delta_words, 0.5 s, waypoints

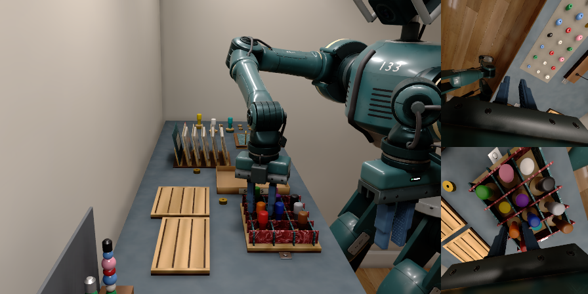R 98 403 787, 1 100 1, 95 -1 -31, 32. L 263 314 522, -1 100 0, -95 -1 -31, 20. Base. Camera 466, 1 32 95, 100 -2 0

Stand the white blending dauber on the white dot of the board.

R left 8 up 46 away 44 tipaway 0 L right 0 B500500500
